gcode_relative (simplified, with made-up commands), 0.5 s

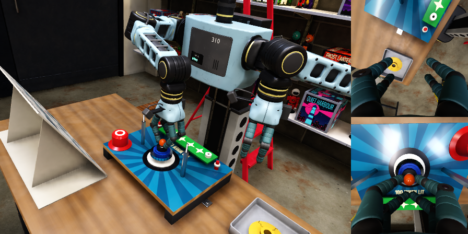R 427 147 116, 0 0 -100, 0 -100 0, 18, tips 19 -17 131, 19 16 130, -19 7 128, -19 -7 128. L 352 377 200, 0 0 -100, -91 -42 0, 63, tips 19 40 131, 19 -40 131, -19 -40 131, -19 40 131. Base. Camera 850 576 534, -63 -60 -49, -73 68 10

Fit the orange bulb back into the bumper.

T1 G91 G1 X-1.7 Y0.3 Z5.3 A0.0 B0.0 C0.0 S1.2
T1 M100 (thumb) -0.2 14.7 -5.7
T1 M100 (index) 0.0 -21.6 -9.6
T1 M100 (middle) 0.0 -15.7 -8.2
T1 M100 (ring) 0.0 16.7 -8.2
T2 G91 G1 X0.0 Y0.0 Z0.0 A0.0 B0.0 C0.0 S63.5
